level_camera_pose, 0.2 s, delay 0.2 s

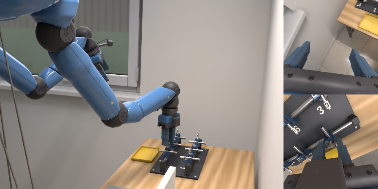R 128 500 1451, 0 100 0, -65 0 -76, 31. L -165 251 1698, 42 82 39, 6 41 -91, 94. Camera 610, 1 20 98, 100 -3 0
R532625613500600500435500424031 L459563675542582539506541409094

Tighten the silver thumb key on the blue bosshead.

R532625613500600500518500402031
